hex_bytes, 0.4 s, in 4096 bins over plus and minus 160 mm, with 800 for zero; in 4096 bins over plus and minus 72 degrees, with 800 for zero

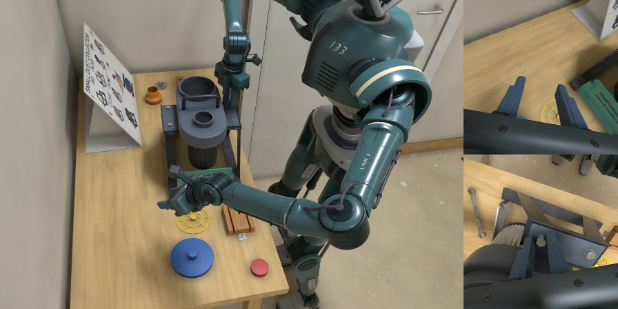R 47 859 1076, -3 100 0, 68 2 -74, 19. L -109 898 700, -61 69 39, 53 0 85, 45. Base. Camera 1084, 5 72 70, 100 -6 0

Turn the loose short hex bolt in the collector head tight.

8058018018057F85FBE7080080080080080080097B800800800
